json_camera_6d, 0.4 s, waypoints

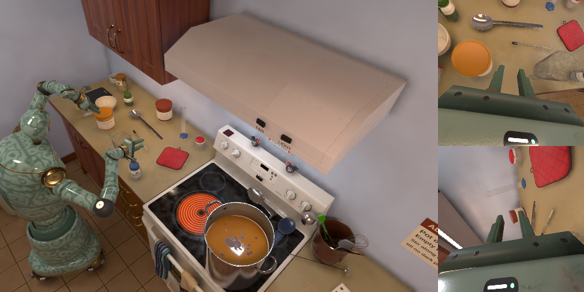R -455 -16 1687, 53 -33 78, -22 84 51, 32. L -760 -224 1803, 47 40 78, 48 63 -61, 29. Base. Camera 1375, 7 -72 -69
{"right": {"position": [-0.455, -0.016, 1.687], "rotation": [0.817, 0.438, -0.375, -0.216, 0.835, 0.505], "gripper": 0.032}, "left": {"position": [-0.760, -0.224, 1.803], "rotation": [0.737, -0.668, -0.103, 0.481, 0.626, -0.614], "gripper": 0.029}, "base": [0.000, 0.000, 0.000]}

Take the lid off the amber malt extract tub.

{"right": {"position": [-0.454, -0.016, 1.688], "rotation": [0.822, 0.433, -0.371, -0.211, 0.835, 0.509], "gripper": 0.032}, "left": {"position": [-0.760, -0.224, 1.803], "rotation": [0.743, -0.662, -0.104, 0.473, 0.628, -0.619], "gripper": 0.029}, "base": [0.045, -0.033, -0.009]}
